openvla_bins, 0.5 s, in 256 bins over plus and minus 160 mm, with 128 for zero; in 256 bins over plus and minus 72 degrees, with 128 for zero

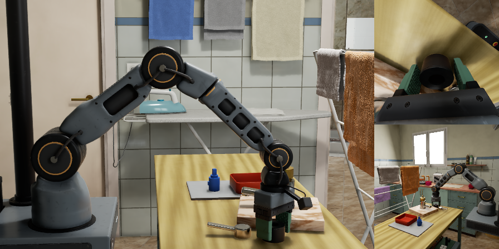R 210 257 1329, 0 99 17, -71 12 -70, 65. Base. Camera 493, 0 -99 -16

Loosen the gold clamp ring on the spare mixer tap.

130 66 123 128 136 129 176 128 128 128
